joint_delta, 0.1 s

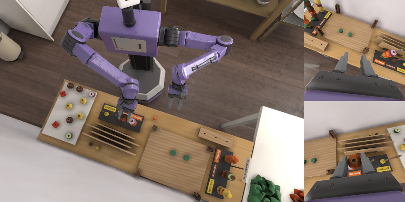R joints 138 -1 58 88 -59 -79 -64, 567 35 232, 65 -15 -75, -22 -98 1, 40. L joints 152 85 53 135 52 92 23, 473 301 249, 67 0 -74, 0 -100 0, 39. Torso joints 699. Base. Camera 701 207 1303, -23 -3 -97, -12 99 0

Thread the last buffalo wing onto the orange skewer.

R471451508444500494507495 L499499500501500499503500 T501 B500500500
